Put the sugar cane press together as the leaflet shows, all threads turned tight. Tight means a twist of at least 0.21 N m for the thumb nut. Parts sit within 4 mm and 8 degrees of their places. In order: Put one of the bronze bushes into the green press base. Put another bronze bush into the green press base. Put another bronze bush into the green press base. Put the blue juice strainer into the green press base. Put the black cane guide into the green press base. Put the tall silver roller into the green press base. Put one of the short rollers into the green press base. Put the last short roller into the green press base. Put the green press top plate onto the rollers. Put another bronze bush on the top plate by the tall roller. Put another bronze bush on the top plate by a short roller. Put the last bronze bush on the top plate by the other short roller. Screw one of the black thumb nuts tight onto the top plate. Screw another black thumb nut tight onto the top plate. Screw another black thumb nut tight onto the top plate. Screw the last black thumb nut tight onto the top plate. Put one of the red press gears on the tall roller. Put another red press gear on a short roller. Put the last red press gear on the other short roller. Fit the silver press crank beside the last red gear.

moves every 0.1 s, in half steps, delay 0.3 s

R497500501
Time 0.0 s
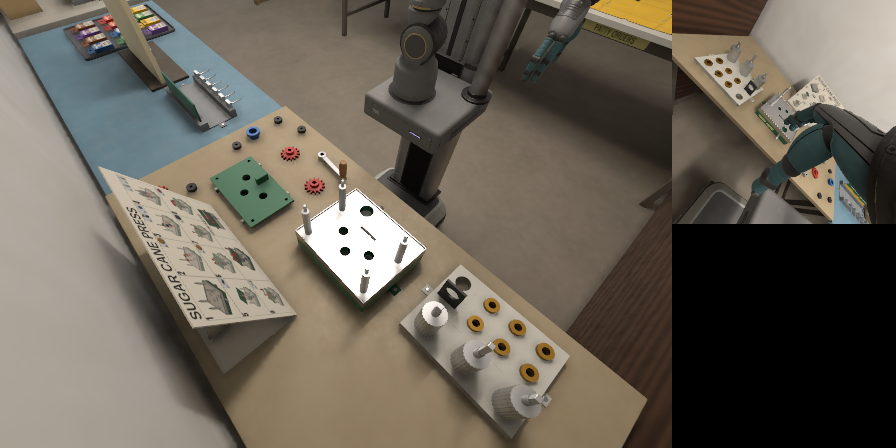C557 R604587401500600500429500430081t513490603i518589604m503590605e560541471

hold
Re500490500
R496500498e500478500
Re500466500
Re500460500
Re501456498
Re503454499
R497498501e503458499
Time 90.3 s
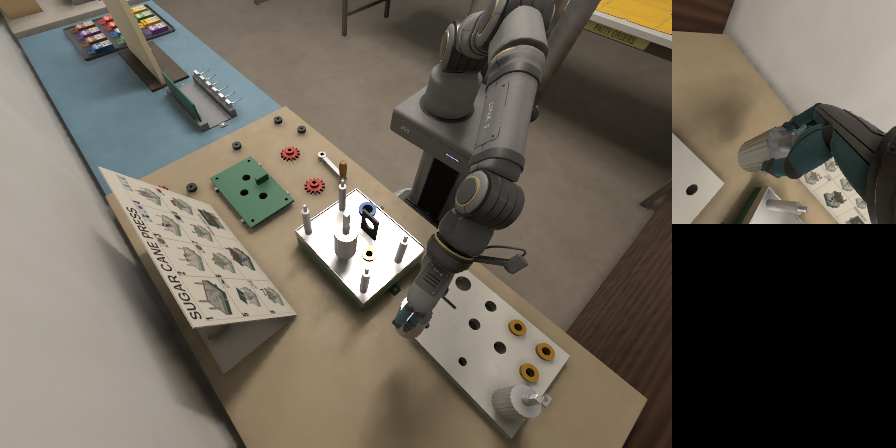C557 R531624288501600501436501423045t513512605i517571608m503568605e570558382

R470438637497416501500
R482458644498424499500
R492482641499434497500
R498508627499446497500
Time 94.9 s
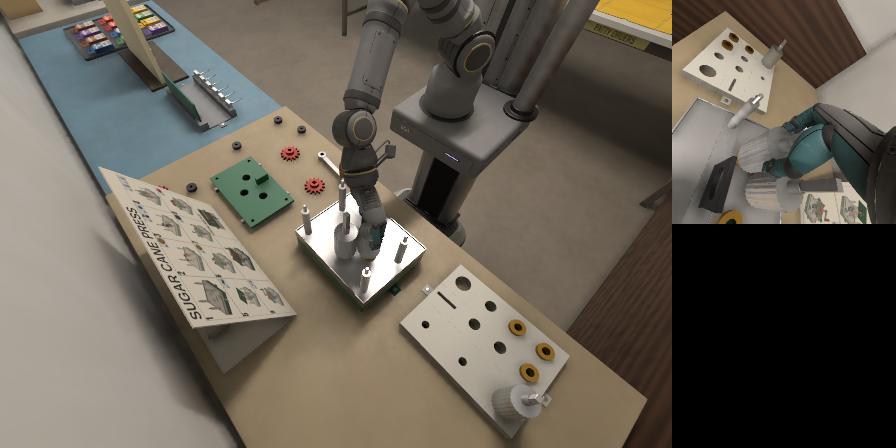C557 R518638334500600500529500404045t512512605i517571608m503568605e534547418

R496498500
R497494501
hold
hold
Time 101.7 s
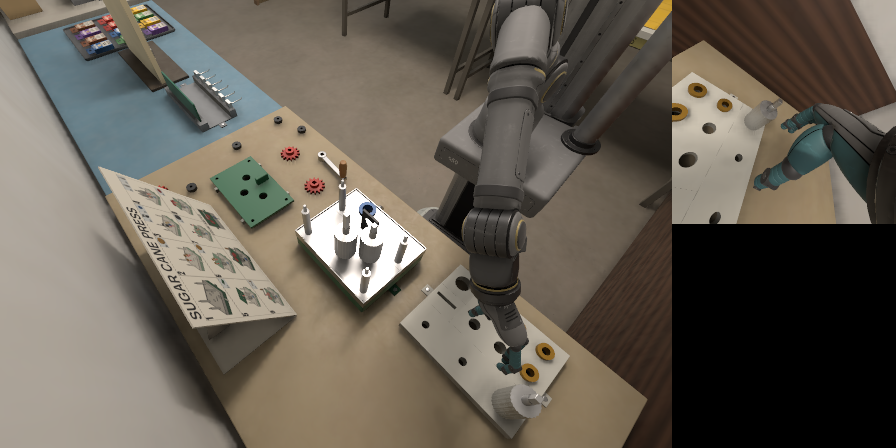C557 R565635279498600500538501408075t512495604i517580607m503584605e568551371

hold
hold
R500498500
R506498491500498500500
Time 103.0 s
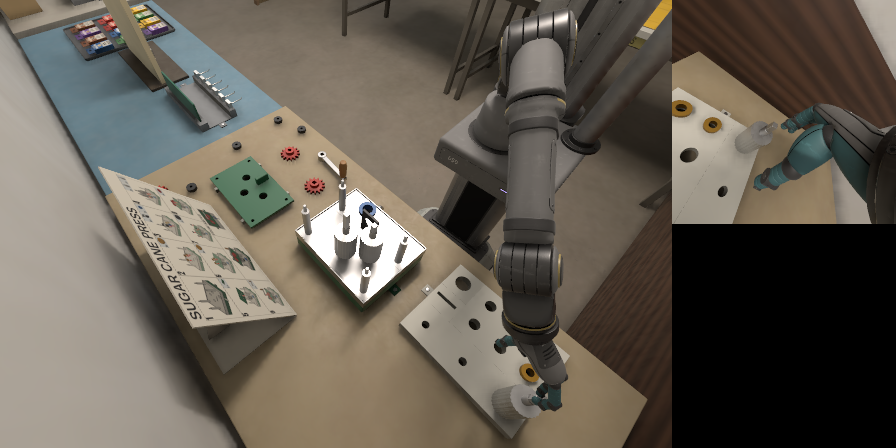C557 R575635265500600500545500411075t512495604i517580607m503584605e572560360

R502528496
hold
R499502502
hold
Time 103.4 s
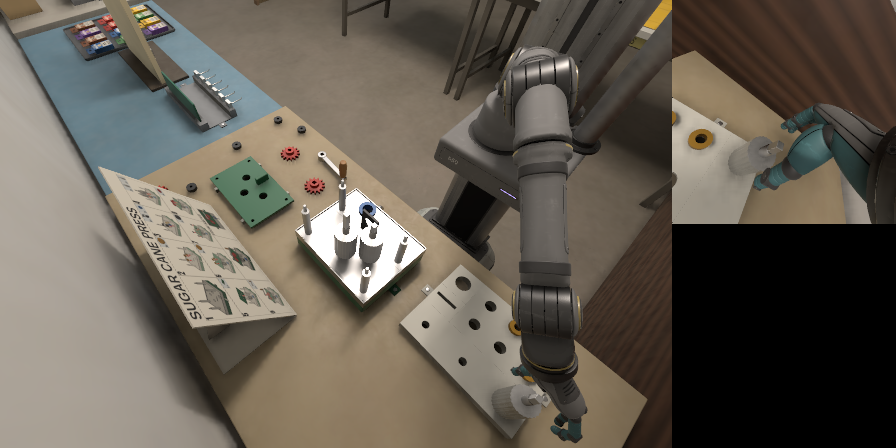C557 R582644258500600501549500413075t512495604i517580607m503584605e574569352

hold
hold
R499510502t500506501i500503499m500496500
R499522502
R499534502500502500500t500506500i500503498m500495500
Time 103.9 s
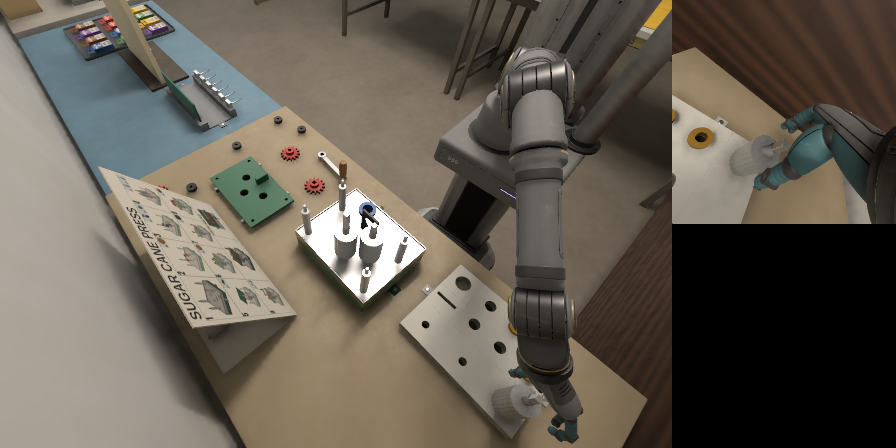C557 R582645258500600500549500413075t512495604i517580607m503584605e574570352

R498540499m500495500
R498538499t500503500m500495500
R499532502t500504500m500495500
R499520502t500505500i501508498m500495500
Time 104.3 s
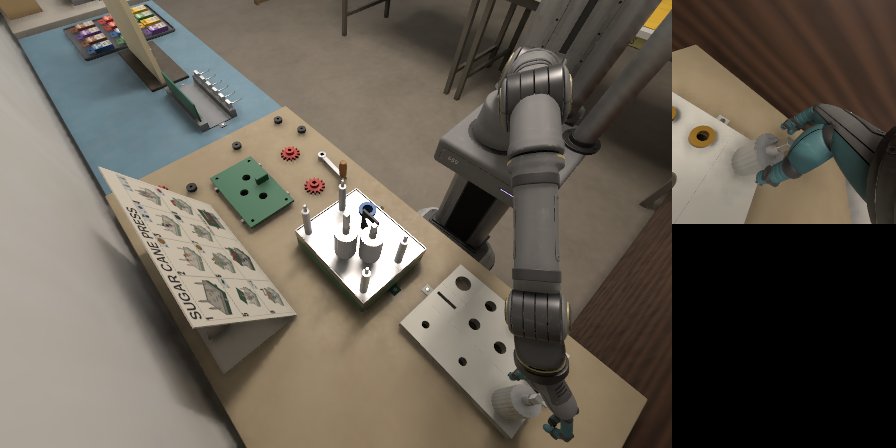C557 R582648258500600500549500413067t512500605i517579607m503580605e574572351

Rm500495500
Rt500504500m500495500
Rt500504500m500495500
Rt500504500i500501500m500495500
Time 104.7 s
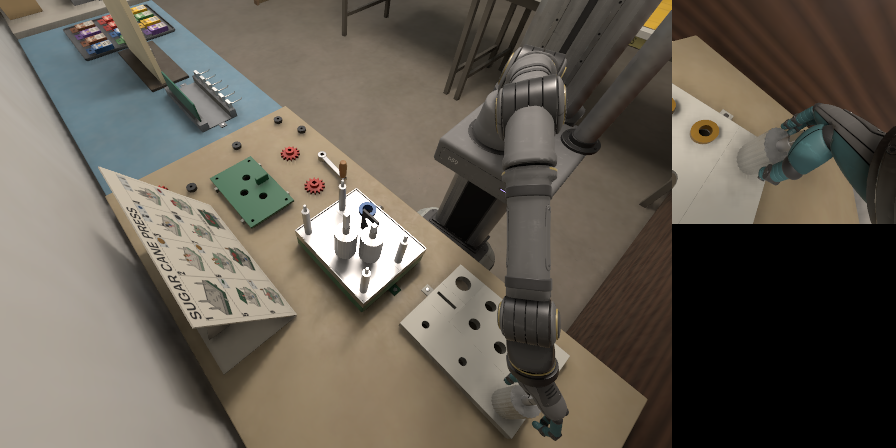C557 R582654258500600500549500413060t512505605i517581607m503574605e574575350

Rt500504500m500495500
Rt501506499i499496501m500498499
Rt502521497i499485503m500493498
Rt503535491i499476503m500488497
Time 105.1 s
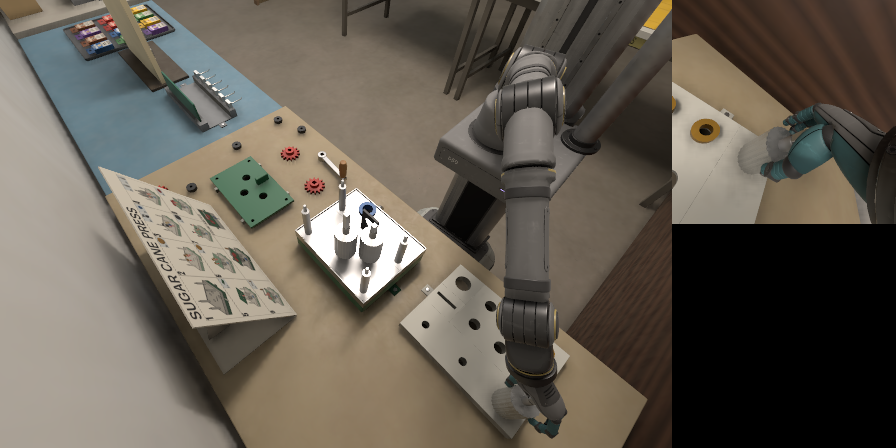C557 R582655258500600500549500413057t512508605i518587605m503568606e574575350

R500498500t503537489i500478501m500486496
Rt503537488i500483499m501483496
Rt503538487i499485498
Ri499486499
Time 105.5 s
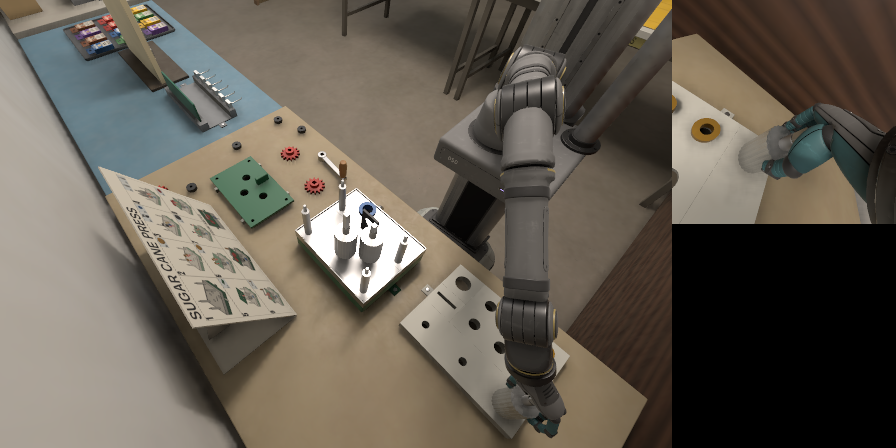C557 R582655258500600500549500413046t513512604i517572608m503568605e573575350

hold
R500496500m501482495
R500492500
R501484498500500500500
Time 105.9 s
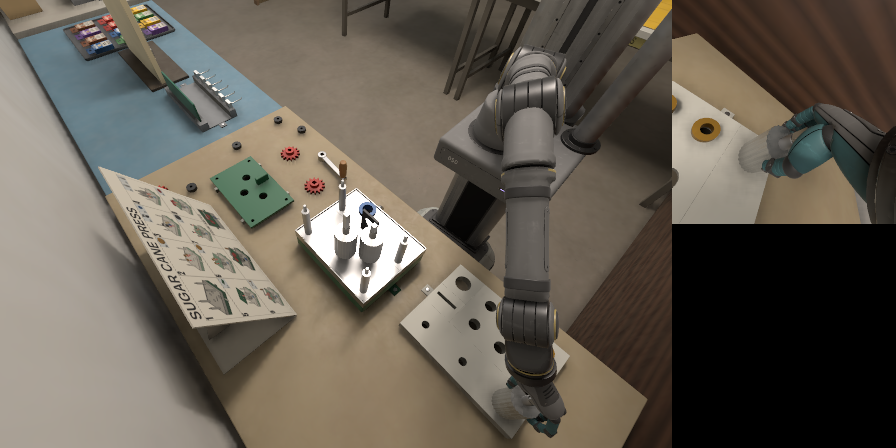C557 R581655258500600500549500413043t513513605i518569608m503568606e574575350

R501474498
R501464498
R500452500
R498442504
R496422505498502499500t501535488
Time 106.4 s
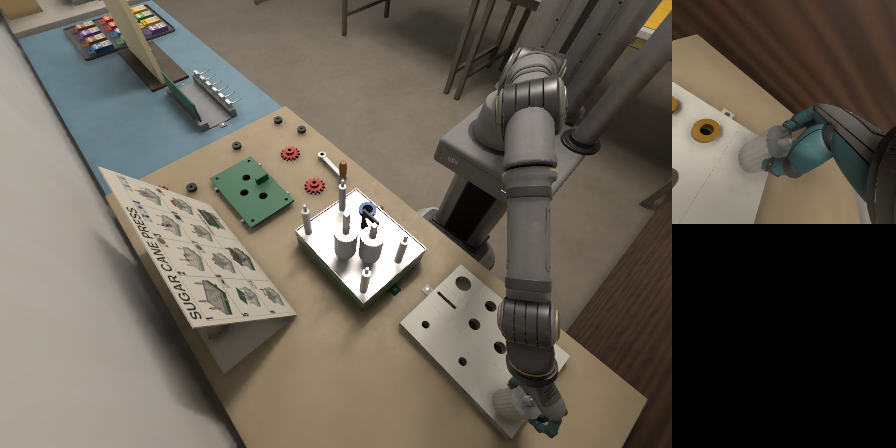C557 R582654258500600501549501413044t514513605i518571608m503569606e574575350

R488416514498512499500
R475414531498524499500
R458418554500540500500
R442420574500556500500
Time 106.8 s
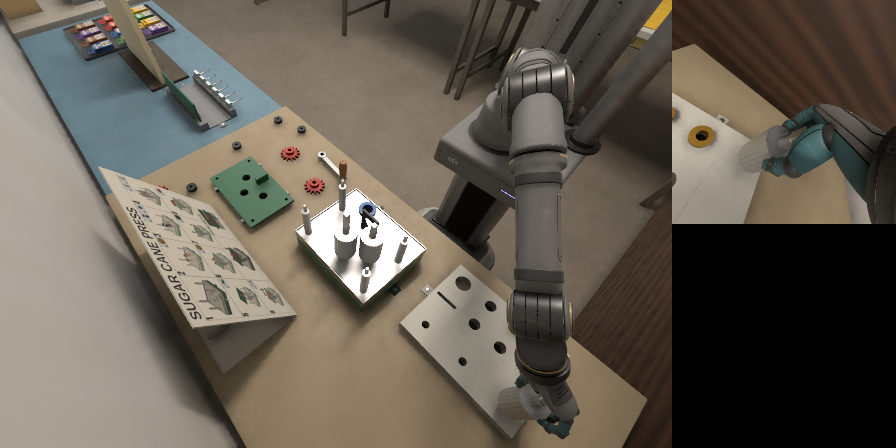C557 R581645258500600500548500412044t514514604i518571608m503569606e574571352

R426418591500570500500
R414416605500582500500
R406416615499590502500
R403416620499596502500
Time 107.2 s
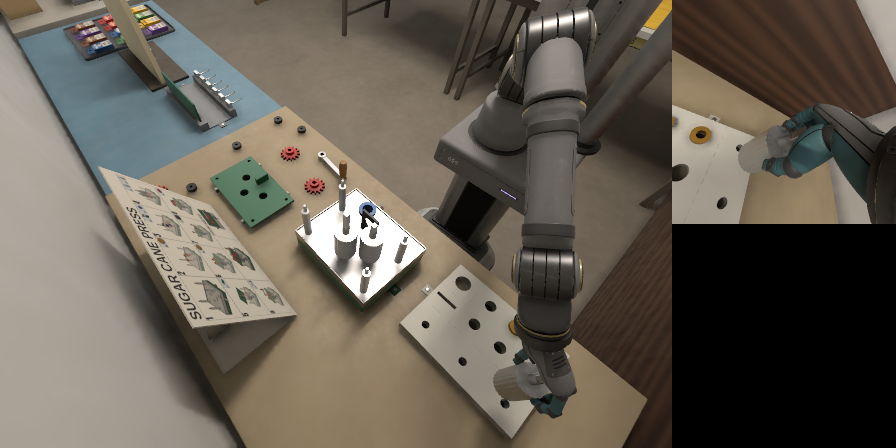C557 R574633266500600500526500404044t513514604i518571608m503569606e575557360

R401416622499598502500
R400416623500598500500
R398420623500598500500
R398424623500598500500
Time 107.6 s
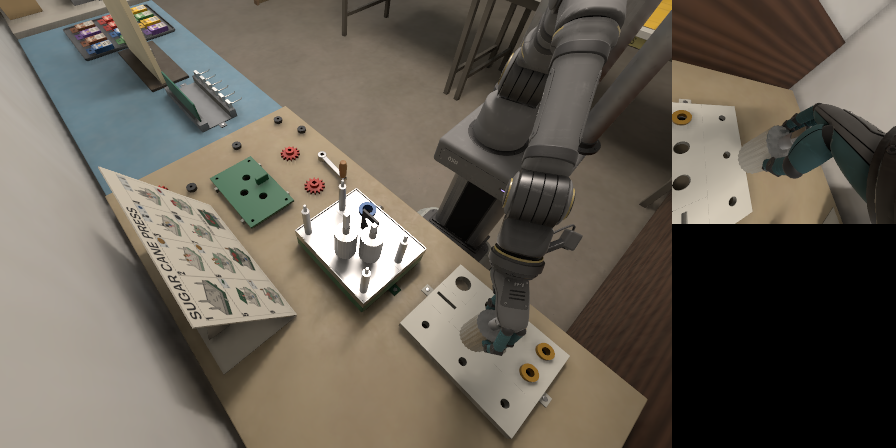C557 R559622284500600500476500403044t513514604i518571608m503569606e585540374

R396426622499598502500
R396430622501598503500
R396436624501600503500
R396442624501600503500
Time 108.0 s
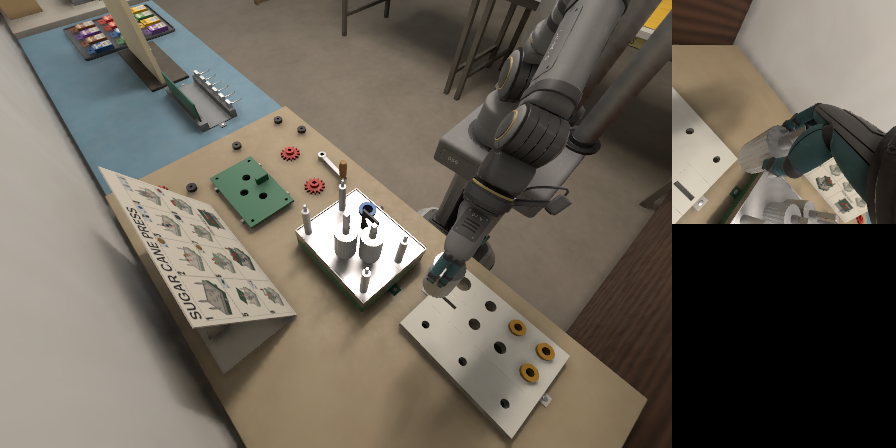C557 R543611304501600500428501431044t513514604i518571608m503569606e596532385

R396450622501598503500
R399462621503598503500
R406480615503592503500
R415502603503582503500
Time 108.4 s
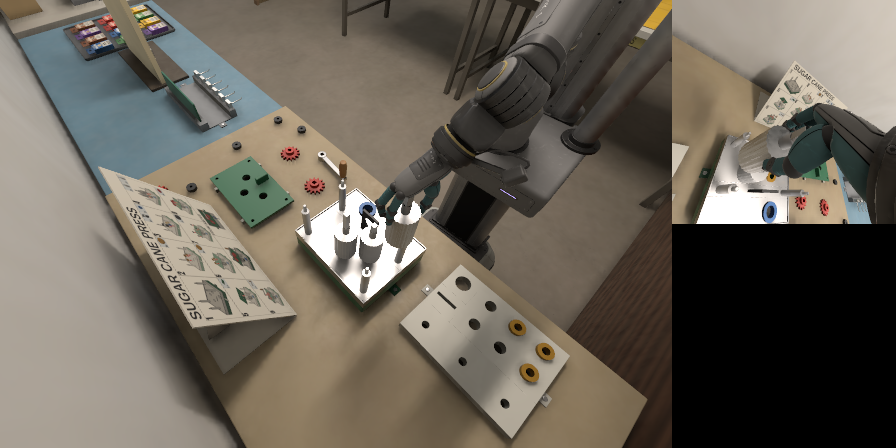C557 R526602324501600499402501480044t513514604i518571608m503569606e597530391

R428530585504568502500e479522440
R444560568504554502500e477528434
R461590547502538501500
R475616531501524503500t501535488i499486499m501480493
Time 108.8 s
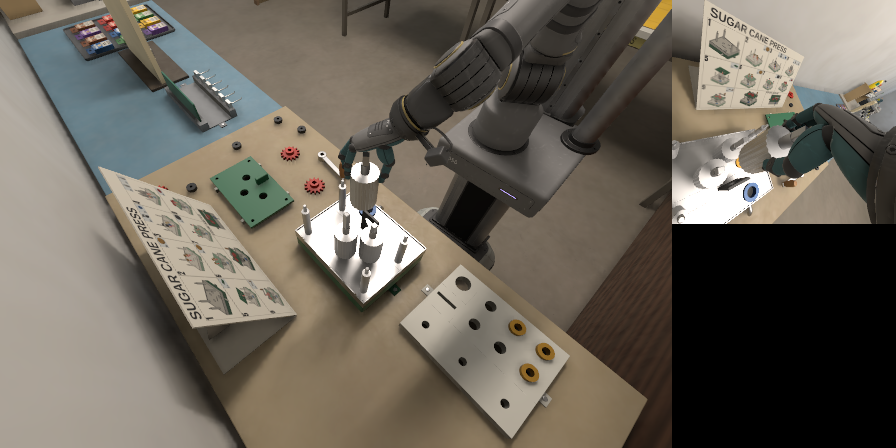C557 R511601342501600499405501531044t513514604i518571608m503569606e595532388

R485626520501514503500
R493618512
R498594506500502500500
R501562503
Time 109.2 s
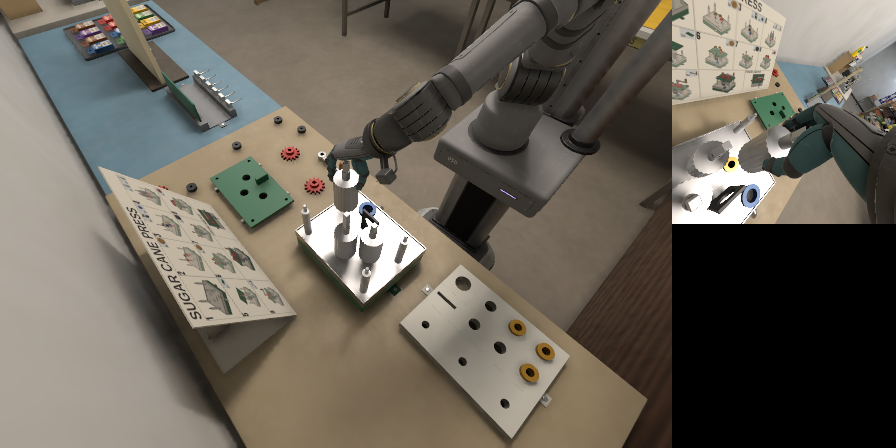C557 R504618350500600500414500551044t513514604i518571608m503569606e591537377

R499534502
hold
hold
hold
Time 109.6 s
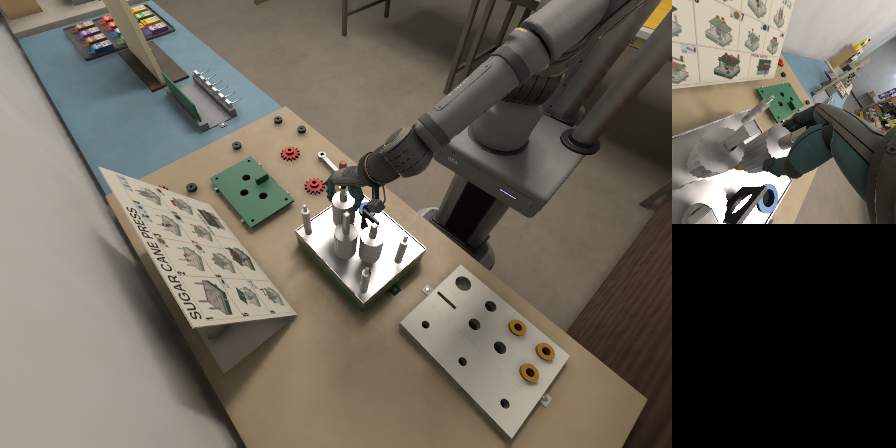C557 R504634351500600500415500552044t513514604i518571608m503569606e587543368

hold
R502494501
R503498499
R501500498
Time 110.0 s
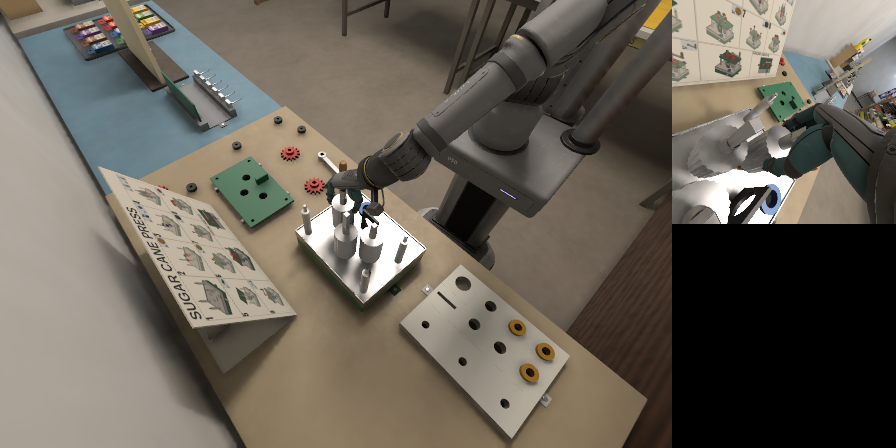C557 R504636351500600500415500552044t513514604i518571608m503569606e586544367

R500500500
R500502500
R501502503
hold
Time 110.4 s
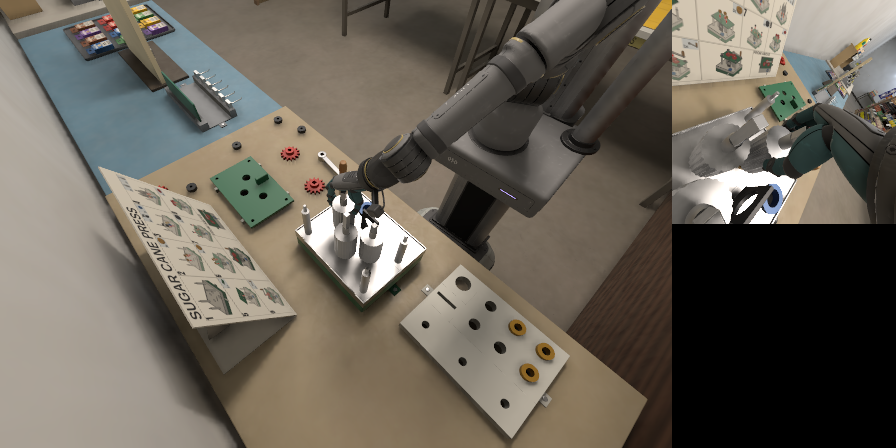C557 R504637351500600500415500552044t513514604i518571608m503569606e586545366

hold
R499492502
hold
hold
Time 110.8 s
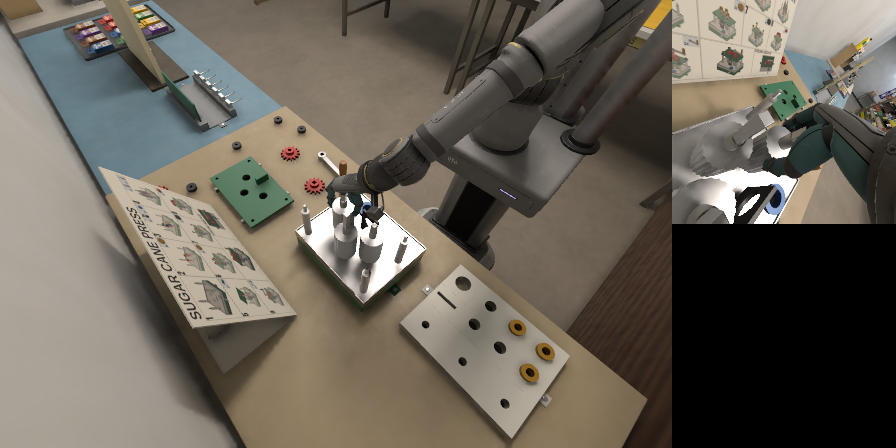C557 R504639351500600500415500552044t513514604i518571608m503569606e586546365

hold
R502496501499500502500
R504502502500500504500
R504508502
R504510502
R502510501
R502508501
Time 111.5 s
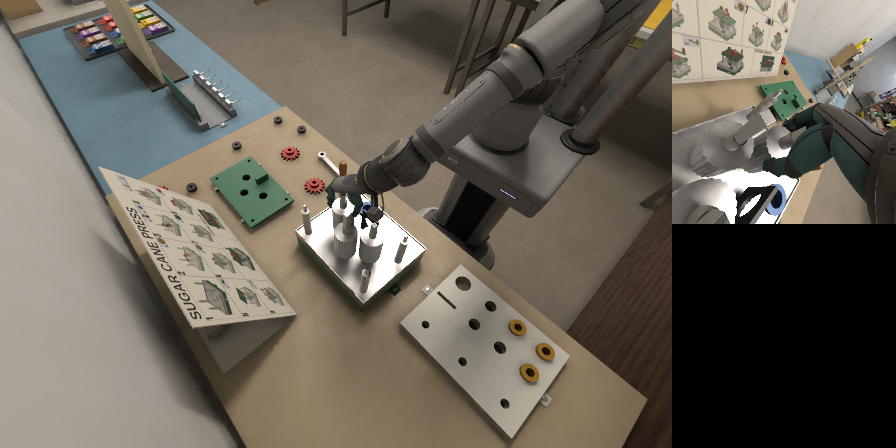C557 R504639351500600500415500552044t513514604i518571608m503569606e586546365

hold
R499498502
hold
hold
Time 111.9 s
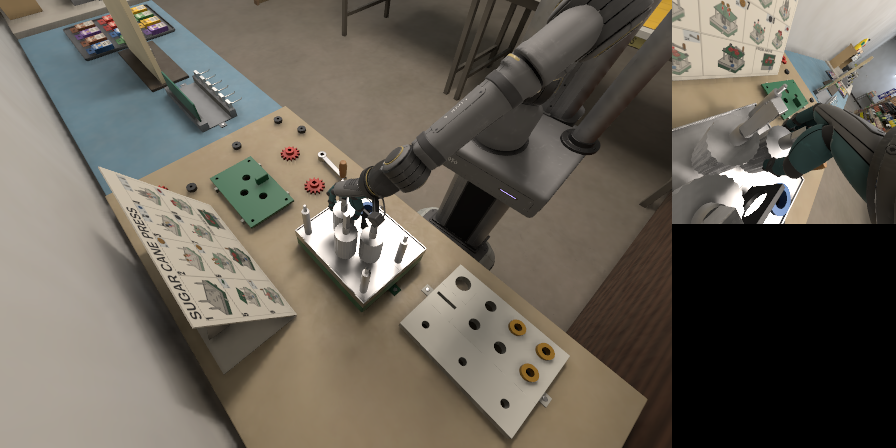C557 R504643351499600500415499552044t513514604i518571608m503569606e586548363

hold
R502502501t500527493i499489500m501484496
R502500501t500509499i499496500m501494499
R502498501t500499500i500501500m500501500
R499496502t500499500i500501500m500501500
R499494502t500499500i500502501m500502500
R499492502t500498500i500502500m500502500
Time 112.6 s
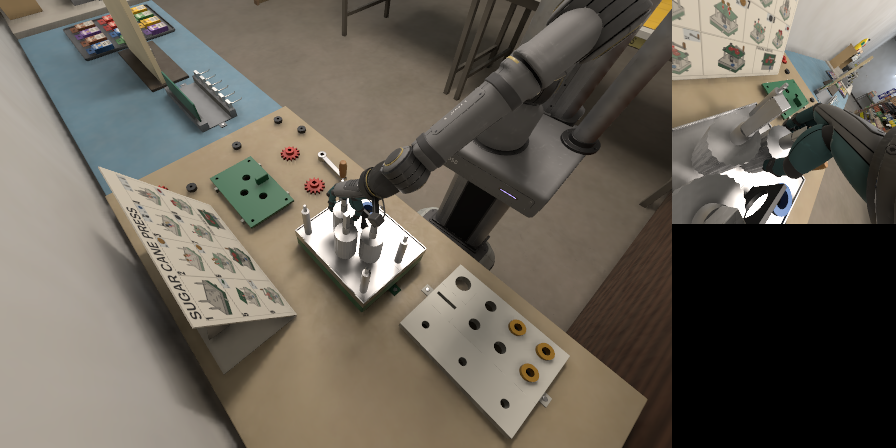C557 R504643351498600500415499552045t512513605i518571608m503569606e586548363

R500480500t500494500i500505500m500505500
R500462500t500485499i500510498m500510499
R496430500500496500500i500511497m500509499
R490408504499490502500t500491500i500509498
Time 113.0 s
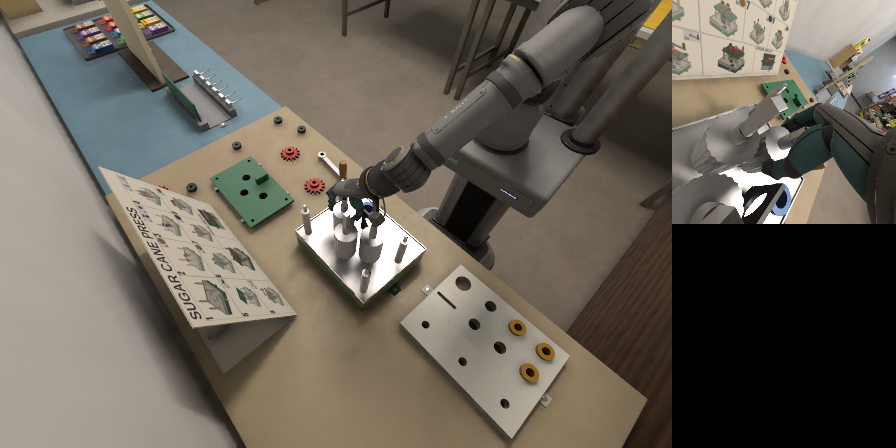C557 R504642351498600500415499552050t513511605i518574608m503572606e586547363

R470406509500474504500i500506498
R450424516503454508500i500504499
R425452525506432511500
R410480530505420515500
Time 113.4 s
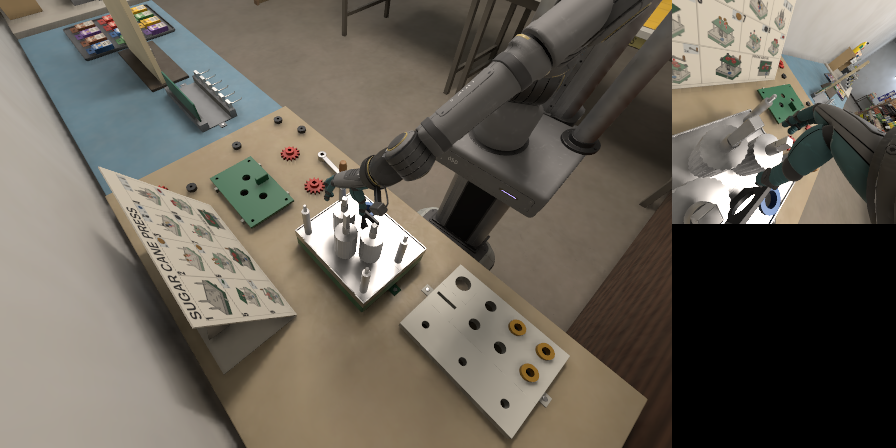C557 R504633351498600500414498551074t512497604i518585605m503582605e588543368

R415510528503424514500
R433534522502438512500i500498501
R458548513501462509500i500497501
R480548507500480504500i500496501
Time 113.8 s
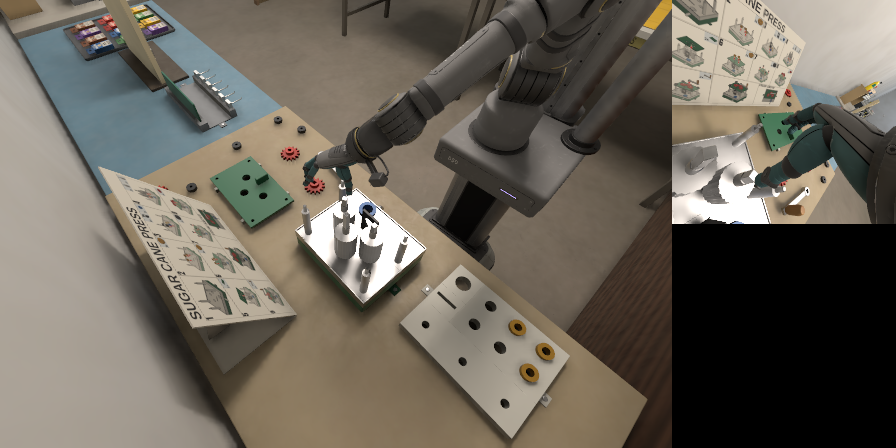C557 R494623354493600501402493520077t512496605i518589604m503582605e586538376

R493534501i500496500
Ri500496500
hold
hold
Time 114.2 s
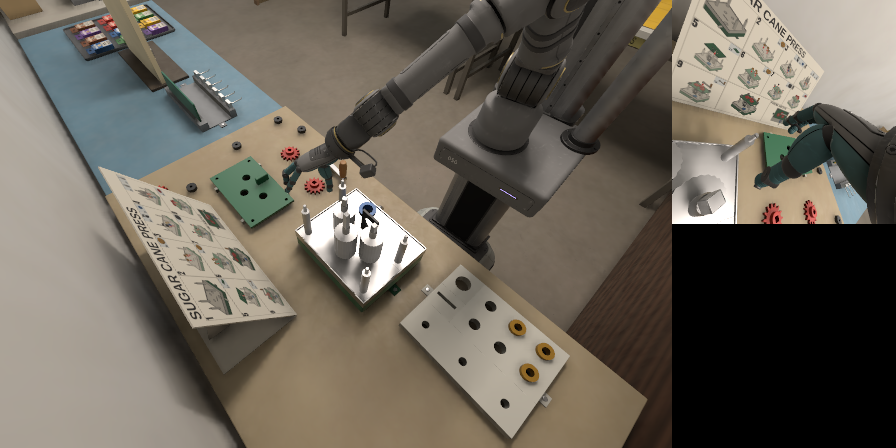C557 R485629357487599499401487492076t512496605i518586605m503582605e578540378

hold
hold
hold
R500502500
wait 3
B500499500
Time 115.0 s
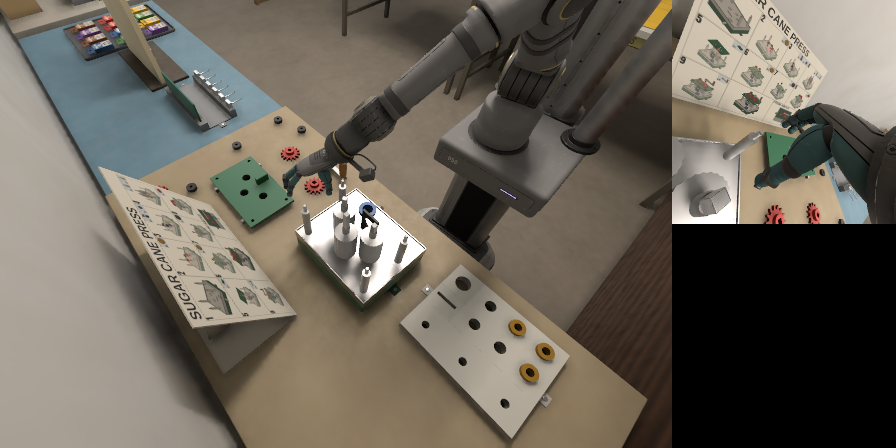C557 R484632357487599499401487492074t512496605i518582605m503582605e577541377

B498492500
B494479500
B489464500
R495498507498500499500 B485452500
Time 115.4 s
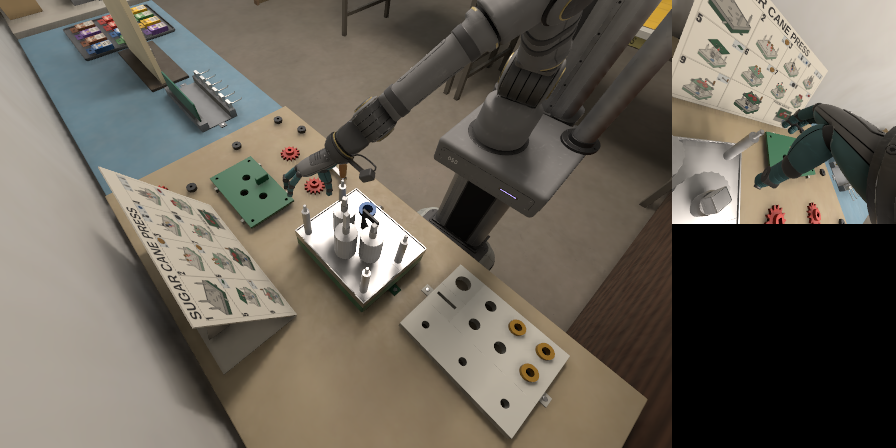C557 R484632357487599499401487492074t512496605i518582605m503582605e577542377

B483445501
B483442501
R500500500 B484444500
B486452500
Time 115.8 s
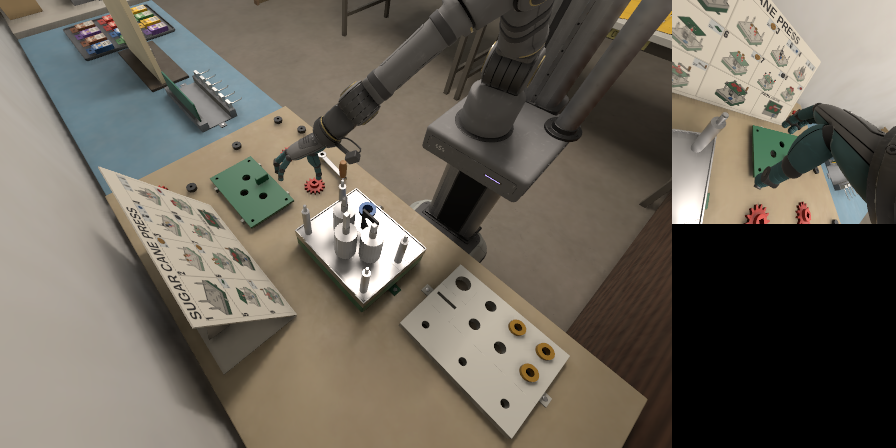C557 R477632371487599499401487492074t512496605i518582605m503582605e571542389

B489463500
B493478500
hold
hold
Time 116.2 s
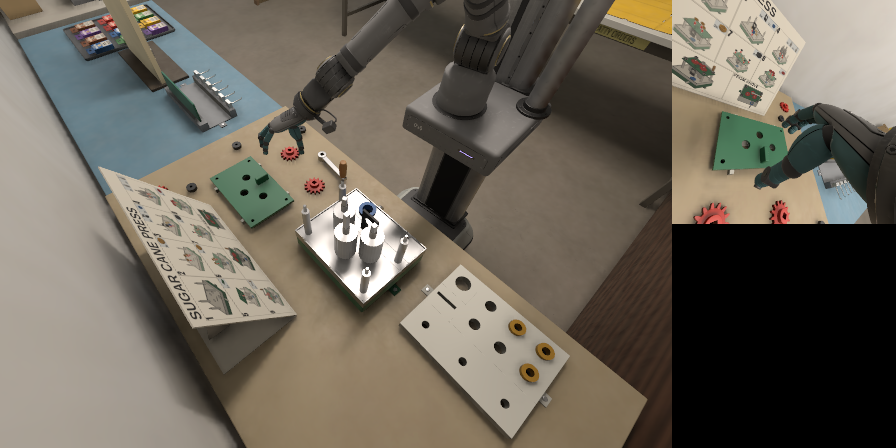C557 R466632391487599498401487492074t512496605i518582605m503582605e560542410

hold
hold
hold
hold
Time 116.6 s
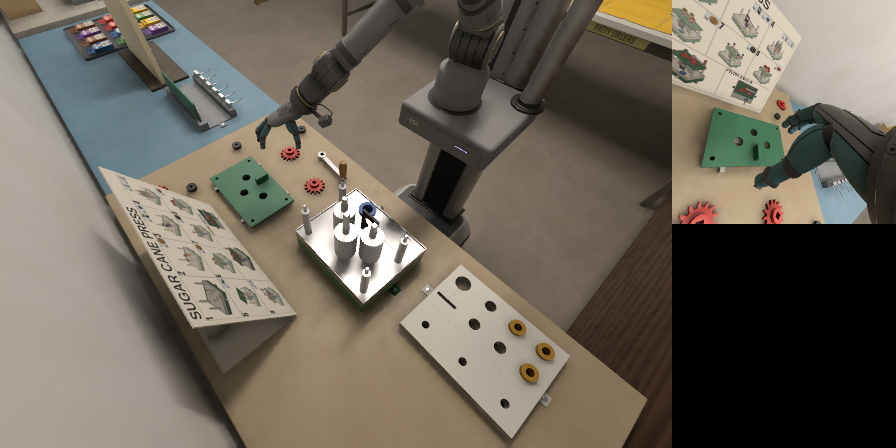C557 R465632394487599498401487492074t512496605i518582605m503582605e557542415

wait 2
Rt500499500i499502500m500490499
Rt500497499i497504499m500473490
Rt501495499i496506499m501459472
Rt500495499i496505499m502468464
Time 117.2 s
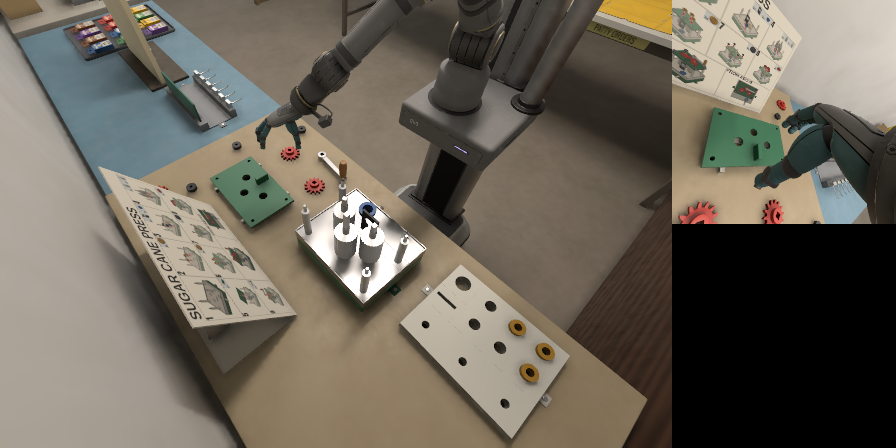C557 R465632394487599498401487492074t512496605i518582605m503582605e557542415

Rt500496499m502483469
hold
Rm500498493
hold
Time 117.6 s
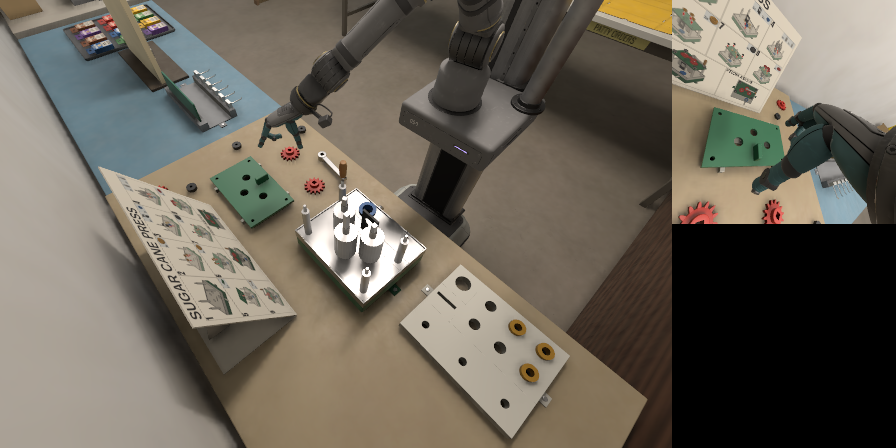C557 R465632394487599498401487492061t513491604i514589604m505540574e557542415

R497502501500498500500t500507501i500496501
R490508504499490502500
R477520508500478504500i500496501
R457536515500462506500t500504501i500495501
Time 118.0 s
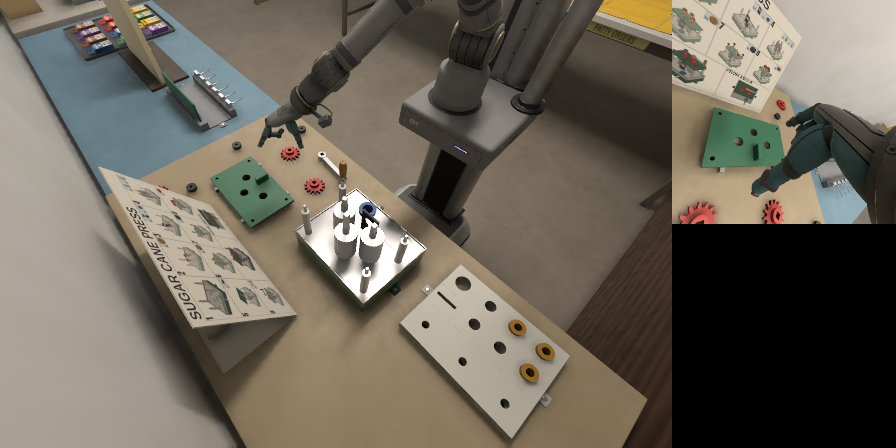C557 R465632394487599498401487492060t512490603i513589604m505537563e557542415

R438554520498444510500t500501500i500497500
R420572526495430511500
R417586529493424512500t500499500e372584608
R429594527491434511500e388598584
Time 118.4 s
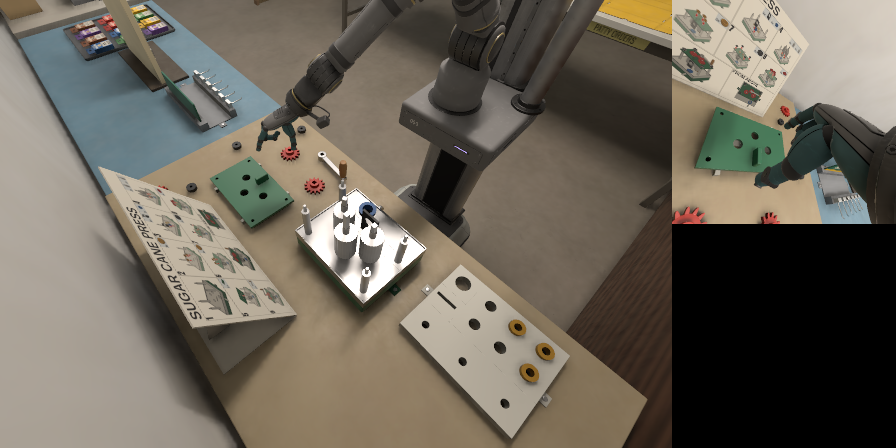C557 R460636396485599497404485478050t513497605i513582605m505537562e552543417

R450596521493450508500
R471582512494470504500
R488560504
R496534500
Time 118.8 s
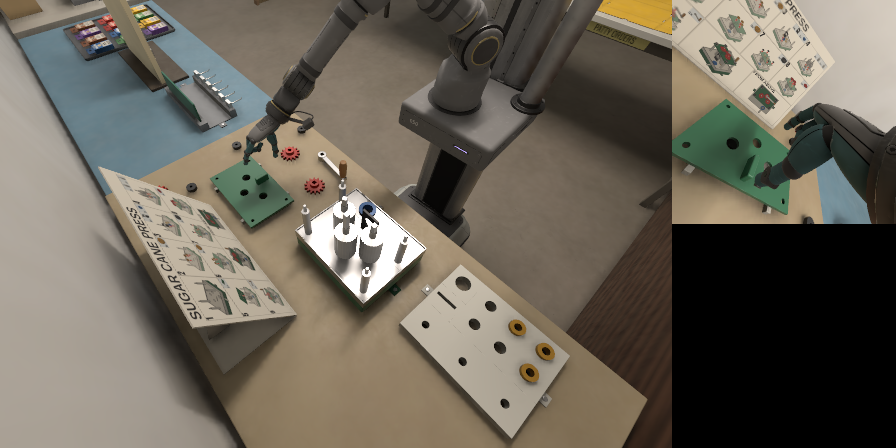C557 R447650399482597487421478443050t513496605i513582605m505537562e533554433

R500514500
hold
hold
R500510500t500504500i500494500
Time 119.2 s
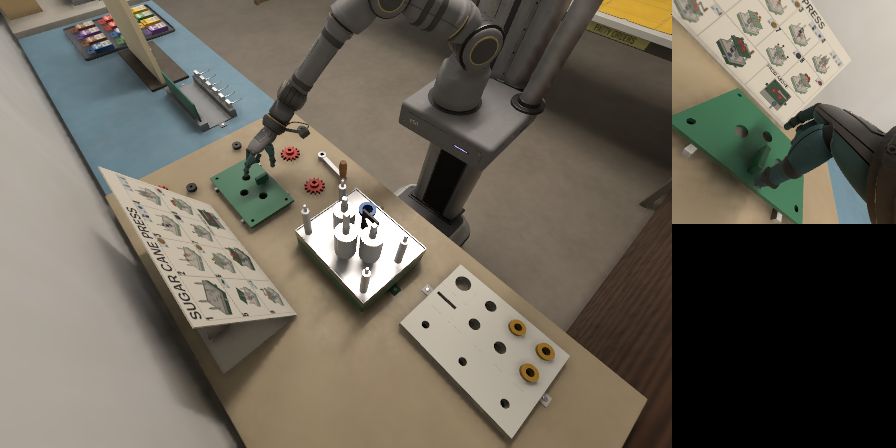C557 R445659400482597484427476437050t513496605i513582605m505537562e525565435

R497522501t500505500i500493500
R497534501i500494500
R497540501t500504500i500494500
R498538499t500504500i500493500
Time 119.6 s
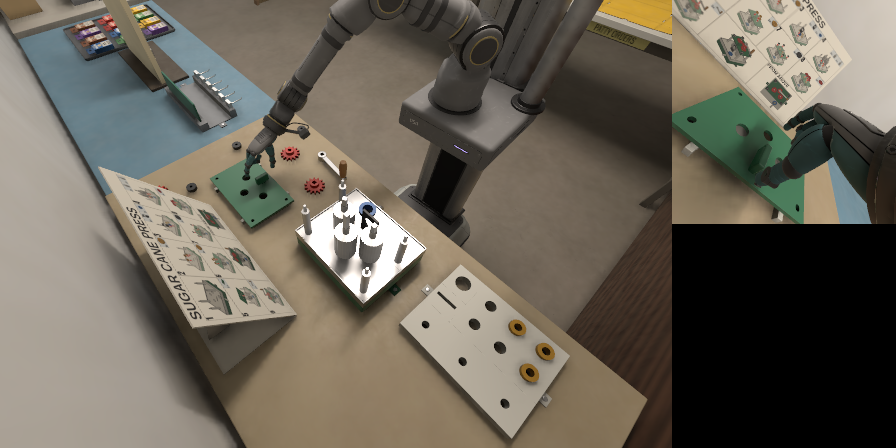C557 R445660400482597484427476437046t513498605i513578605m505537562e525565436

R498532499t500504500i500494500
R501520498t500504500i500494500
R500510500t500503500i500495500
Rt500503500i500495500
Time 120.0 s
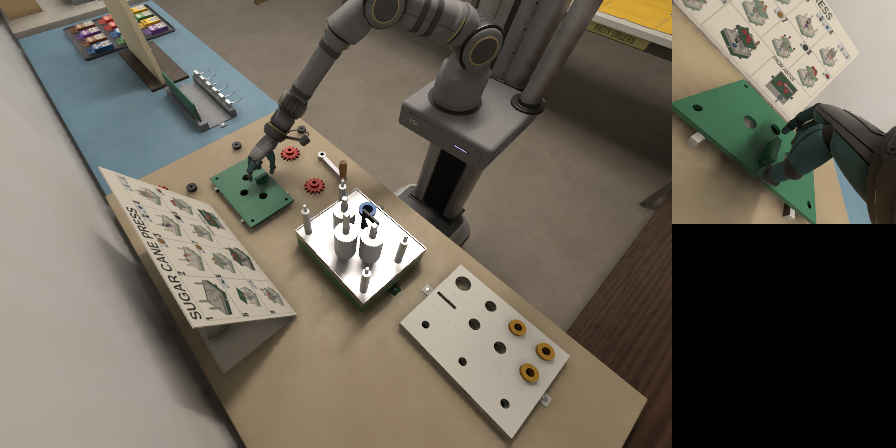C557 R444667400482597484426476437037t513503605i513570605m505537562e523570435

R500502500t500504500i500495500
Rt500504500i500496500
Rt500504500i500501500
Rt500507499i500493499
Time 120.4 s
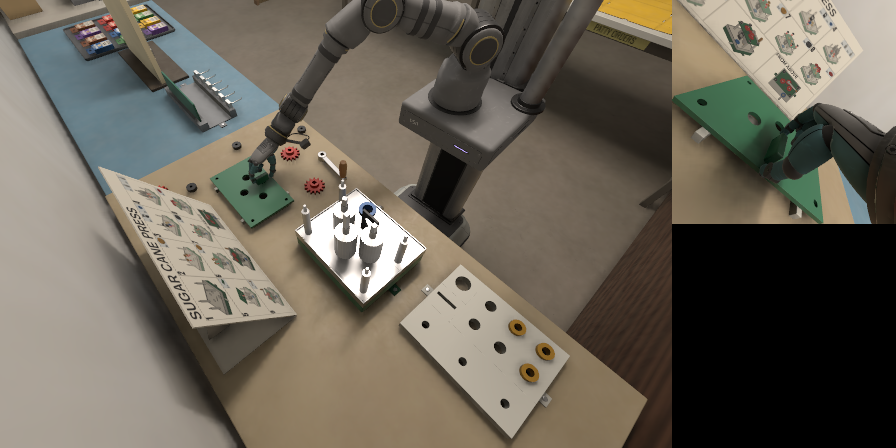C557 R444668400482597484426476437030t513508605i513564605m505537562e522572435

Rt502525495i503476493m500500498
Rt504541487i506462484m500500497
Rt504546482i506458479
Rt505548481i507458478m500500497
hold
Ri507458478m500500497
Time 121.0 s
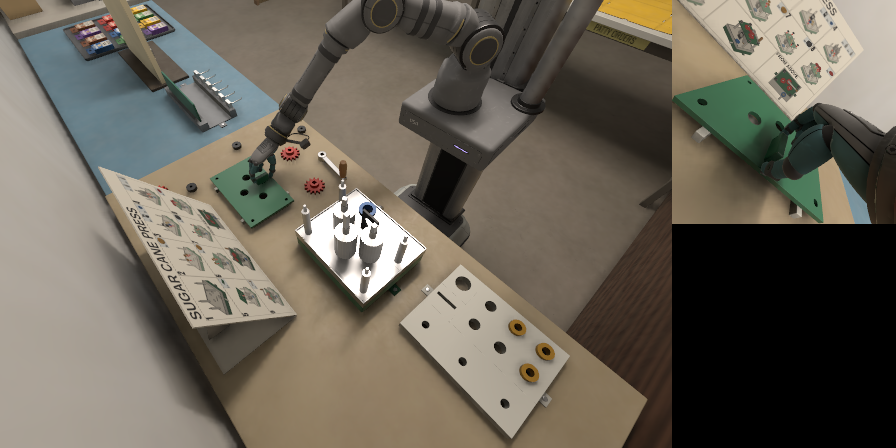C557 R444669400482597484426476437027t512509605i512562605m505537560e522572435

Rt505547480
hold
Rm501500498
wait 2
Rm499497498
Rm499497499
hold
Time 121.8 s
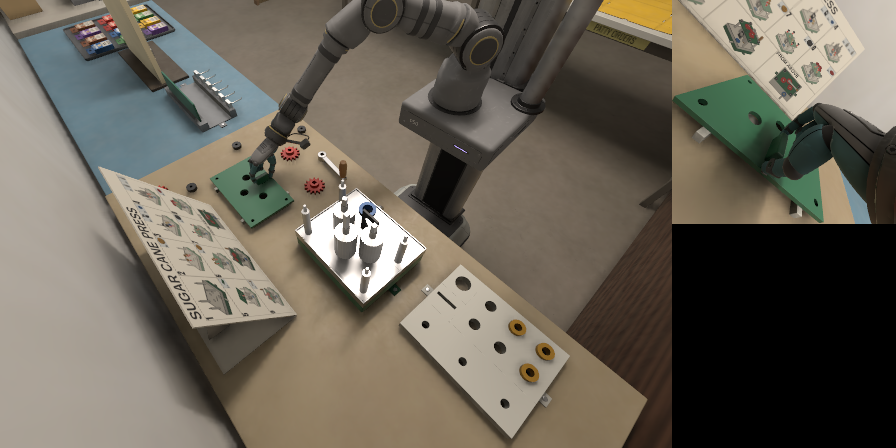C557 R444669400483597485426477437027t512510605i513562605m506537555e522571435

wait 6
R500486500
R500468500
R500434500
R502400496
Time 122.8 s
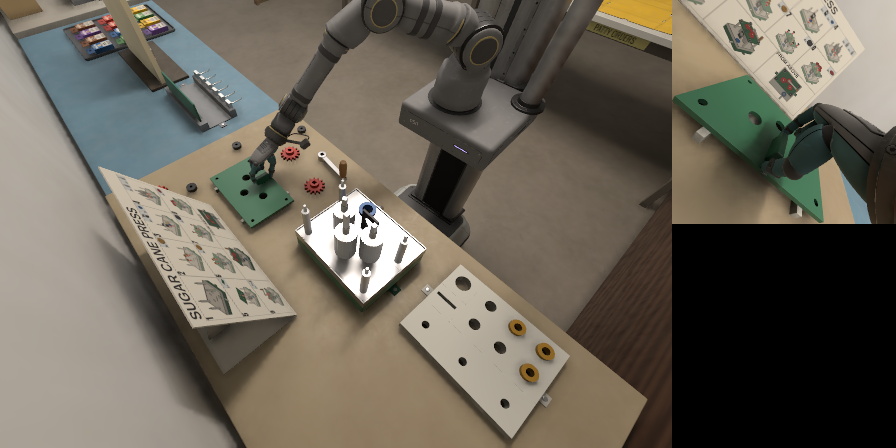C557 R444669400483597485426477437025t512510605i513562605m505534554e522571435

R515366491
R528352479499500502500
R552354463499502502500
R572368445
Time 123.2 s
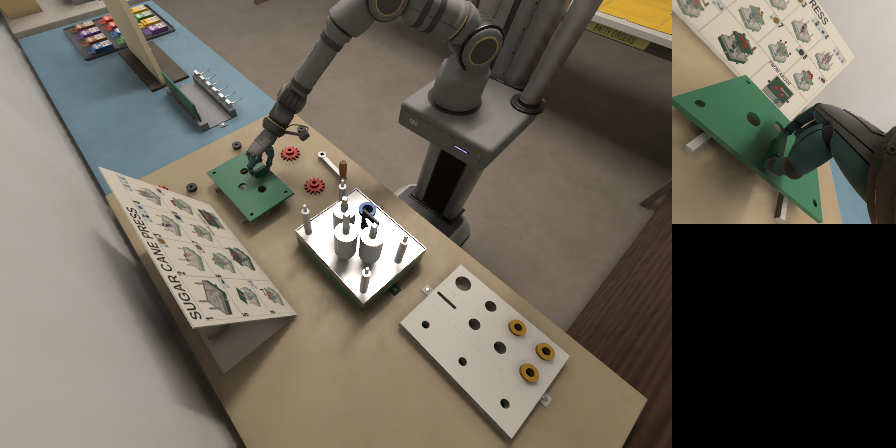C557 R445659400482597484426477437020t512514604i513561605m505534554e524566435

R593386432
R605400422499502502500
R611414418
R615424413499502502500
